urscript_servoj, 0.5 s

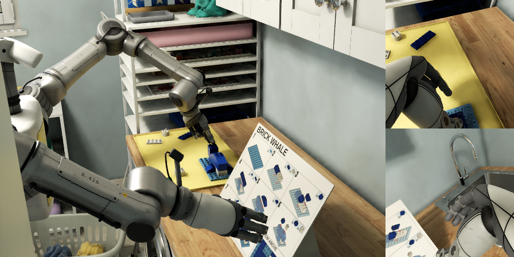R joints 24 133 -56 119 -41 -10 -129, 538 -514 243, 67 47 -57, 57 -82 0, 49, tips 13 18 134, 25 83 135, 7 84 136, -11 84 131. L joints 110 59 -121 93 -95 61 -22, 692 280 82, 45 -29 -84, 0 -94 33, 26, tips 14 -21 134, 16 -80 136, 7 -47 80, -11 -43 71. Torso joints 698. Base. Camera 220 -1362 796, 22 90 -36, 97 -25 -4
servoj([0.4195, 2.3199, -0.9693, 2.0700, -0.7241, -0.1692, -2.2510]) # right
rq_move(133) # right
set_thumb([0.013, 0.018, 0.134]) # right
set_index([0.025, 0.083, 0.135]) # right
set_middle([0.007, 0.084, 0.136]) # right
set_ring([-0.011, 0.084, 0.131]) # right
servoj([1.9279, 1.0384, -2.1139, 1.6164, -1.6557, 1.0693, -0.3789]) # left
rq_move(191) # left
set_thumb([0.014, -0.021, 0.134]) # left
set_index([0.016, -0.080, 0.136]) # left
set_middle([0.007, -0.047, 0.080]) # left
set_ring([-0.011, -0.043, 0.071]) # left
set_torso([0.698])
set_base([0.000, 0.000, 0.0000])

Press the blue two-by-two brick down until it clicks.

servoj([0.4013, 2.3168, -0.9524, 2.0656, -0.7153, -0.1703, -2.2559]) # right
rq_move(134) # right
set_middle([0.007, 0.084, 0.135]) # right
set_ring([-0.011, 0.085, 0.131]) # right
servoj([1.8878, 1.0076, -2.1174, 1.6084, -1.6943, 1.0454, -0.3338]) # left
set_thumb([0.014, -0.022, 0.134]) # left
set_index([0.016, -0.081, 0.136]) # left
set_middle([0.007, -0.047, 0.079]) # left
set_base([0.000, 0.000, -0.0001])
